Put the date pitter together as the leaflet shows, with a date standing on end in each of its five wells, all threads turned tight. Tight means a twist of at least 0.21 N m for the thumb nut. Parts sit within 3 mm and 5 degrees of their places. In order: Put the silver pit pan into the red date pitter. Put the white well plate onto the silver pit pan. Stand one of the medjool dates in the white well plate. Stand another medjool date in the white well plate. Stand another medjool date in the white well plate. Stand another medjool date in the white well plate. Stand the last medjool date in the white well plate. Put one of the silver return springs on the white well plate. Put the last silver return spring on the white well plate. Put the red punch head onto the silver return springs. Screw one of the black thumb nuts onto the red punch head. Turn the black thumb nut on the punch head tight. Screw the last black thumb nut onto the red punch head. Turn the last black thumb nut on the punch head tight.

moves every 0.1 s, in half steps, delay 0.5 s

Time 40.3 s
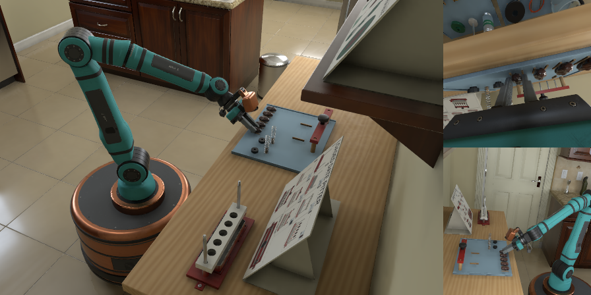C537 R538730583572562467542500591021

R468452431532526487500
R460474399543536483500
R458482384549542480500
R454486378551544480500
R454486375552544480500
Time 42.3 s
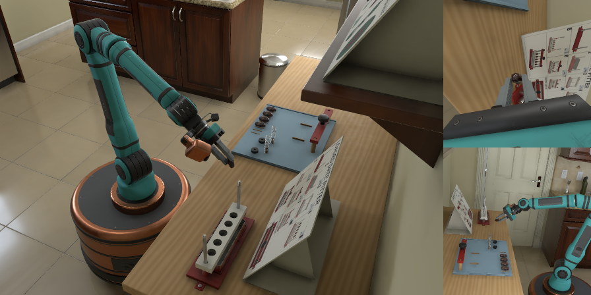C537 R507709500569561461552421468021

R455488373548546475500
R455490375550546479500
R453490378552546484500
R455490384554544489500
R456490387556542492500
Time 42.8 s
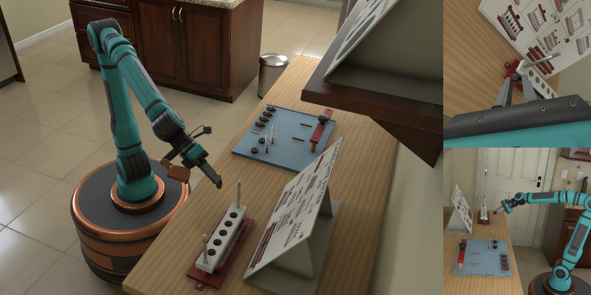C537 R497707472566562458517433427021

R458492389556540494500
R461494392554540495500
R486502404545532496500
R516514423532524496500
R550526442518512497500
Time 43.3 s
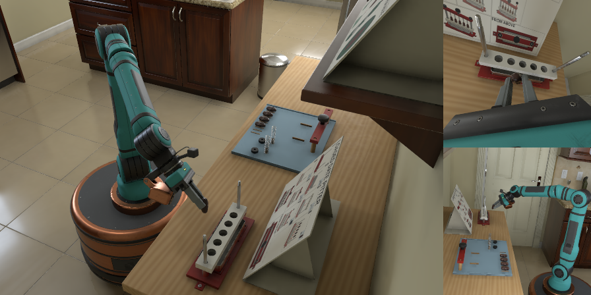C537 R487705444561570463481468407021

R564532457
R559526471
R543518483
R521504493
R508500498
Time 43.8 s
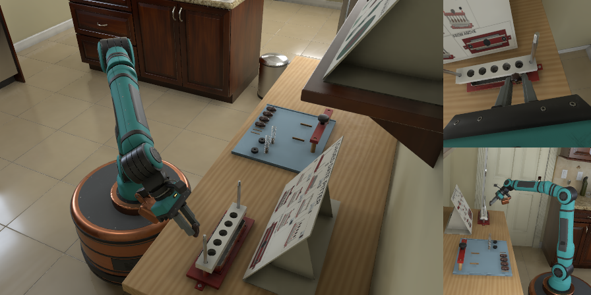C537 R486707424556579474459500409021

hold
hold
hold
hold
R500496504
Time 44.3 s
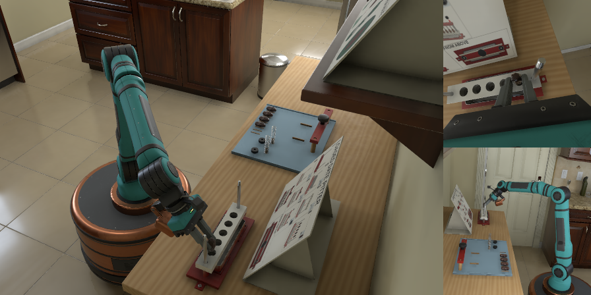C537 R495711419556579475459500409021

hold
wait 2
R499504503
R499510503
R499516503
R501518502
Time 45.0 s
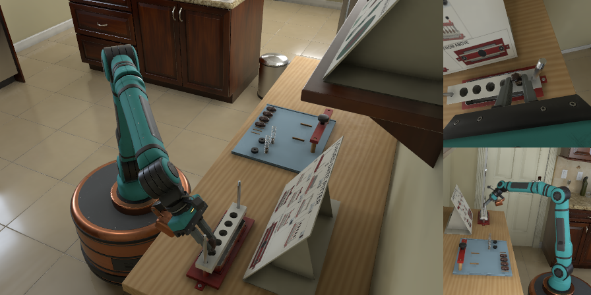C537 R495711419556579475459500409021

R499516503
R499514503
R499508503500502500500
hold
hold
hold
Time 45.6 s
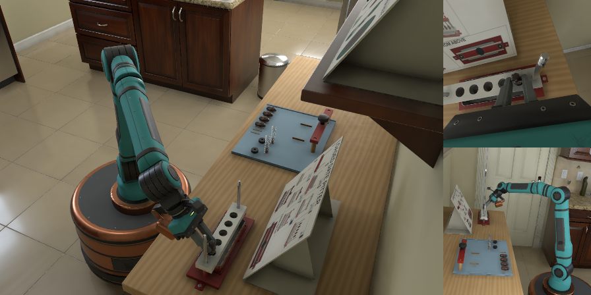C537 R495715419556579475459500409021

R499496503498500501507
hold
hold
hold
hold
hold
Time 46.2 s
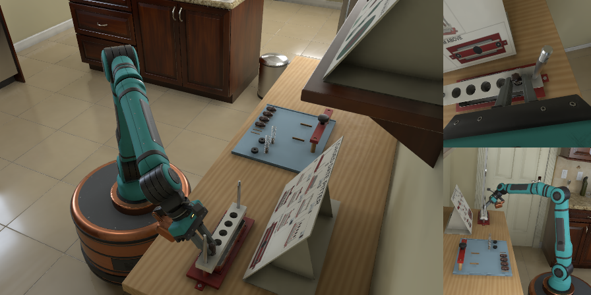C537 R495716419556579474458500409021

R494488505
R485476509
R465458519
R447448529
R429444542500498500500
R425452557494494501500
R453468579478484504500
R496486603460472505500
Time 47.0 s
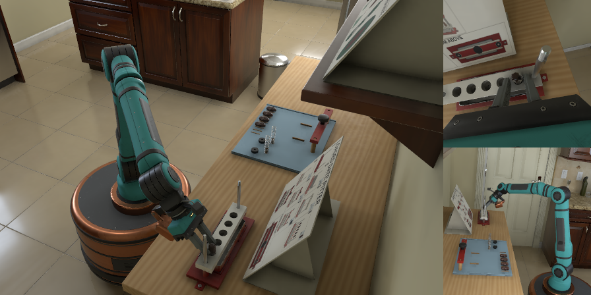C537 R493714420556579474458500409028

R531494619447462507500
R542498627441458507507
R541498630440458508500
R541500632443458509500
R543500635446456515500
